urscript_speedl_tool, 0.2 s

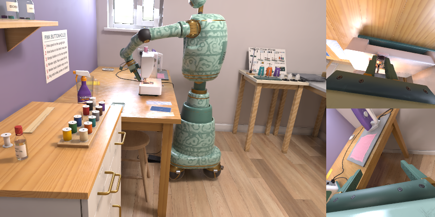R 281 444 2363, -70 49 52, 71 40 58, 110. L -156 420 1865, 49 87 -1, 2 0 100, 23. Base. Camera 1278, 2 33 94, 100 -6 0

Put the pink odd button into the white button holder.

speedl(in_tool([0.000, 0.000, 0.000, 0.00, 0.00, 0.00]), a=5) # right
rq_move(0) # right
speedl(in_tool([-0.005, 0.001, -0.034, 0.00, 0.00, 0.00]), a=5) # left
rq_move(202) # left
set_base([0.000, 0.000, 0.00])
